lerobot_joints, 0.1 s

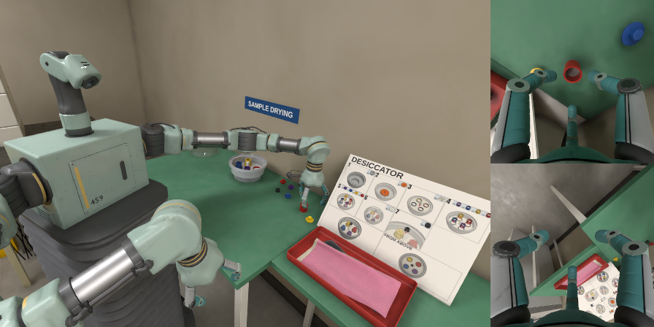R joints 86 30 -76 102 -113 97 132, 489 -30 136, -1 39 -92, -1 92 39, 80, tips 0 -48 147, 41 24 147, -42 24 147. L joints 79 52 -70 51 -141 116 104, 569 523 50, 0 0 -100, -82 58 0, 69, tips 0 36 147, 31 -18 147, -48 -28 147. Torso joints 345. Base. Camera 725 -332 616, -42 79 -44, 87 48 3
{"right_j1.pos": 86.3, "right_j2.pos": 29.7, "right_j3.pos": -75.8, "right_j4.pos": 101.9, "right_j5.pos": -112.7, "right_j6.pos": 96.8, "right_j7.pos": 132.2, "right_grip.pos": 56, "right_thumb_x.pos": 0.0, "right_thumb_y.pos": -48.3, "right_thumb_z.pos": 146.8, "right_index_x.pos": 41.5, "right_index_y.pos": 23.9, "right_index_z.pos": 146.6, "right_middle_x.pos": -41.6, "right_middle_y.pos": 24.1, "right_middle_z.pos": 146.8, "left_j1.pos": 79.5, "left_j2.pos": 51.5, "left_j3.pos": -70.1, "left_j4.pos": 51.5, "left_j5.pos": -141.1, "left_j6.pos": 116.2, "left_j7.pos": 104.2, "left_grip.pos": 49, "left_thumb_x.pos": 0.0, "left_thumb_y.pos": 36.1, "left_thumb_z.pos": 146.8, "left_index_x.pos": 30.7, "left_index_y.pos": -18.1, "left_index_z.pos": 146.9, "left_middle_x.pos": -48.3, "left_middle_y.pos": -27.8, "left_middle_z.pos": 146.6, "t1.pos": 344.5, "forward.pos": 0.0, "left.pos": 0.0, "turn_left.pos": 0.0}

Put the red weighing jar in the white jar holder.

{"right_j1.pos": 86.3, "right_j2.pos": 29.7, "right_j3.pos": -75.8, "right_j4.pos": 101.9, "right_j5.pos": -112.7, "right_j6.pos": 96.8, "right_j7.pos": 132.2, "right_grip.pos": 57, "right_thumb_x.pos": 0.0, "right_thumb_y.pos": -48.5, "right_thumb_z.pos": 146.7, "right_index_x.pos": 41.9, "right_index_y.pos": 24.4, "right_index_z.pos": 146.5, "right_middle_x.pos": -41.9, "right_middle_y.pos": 24.4, "right_middle_z.pos": 146.9, "left_j1.pos": 78.6, "left_j2.pos": 51.5, "left_j3.pos": -69.9, "left_j4.pos": 51.8, "left_j5.pos": -141.1, "left_j6.pos": 115.3, "left_j7.pos": 104.9, "left_grip.pos": 49, "left_thumb_x.pos": 0.0, "left_thumb_y.pos": 36.7, "left_thumb_z.pos": 146.8, "left_index_x.pos": 30.9, "left_index_y.pos": -18.3, "left_index_z.pos": 146.9, "left_middle_x.pos": -48.4, "left_middle_y.pos": -27.7, "left_middle_z.pos": 146.6, "t1.pos": 344.5, "forward.pos": 0.0, "left.pos": -0.1, "turn_left.pos": 0.0}
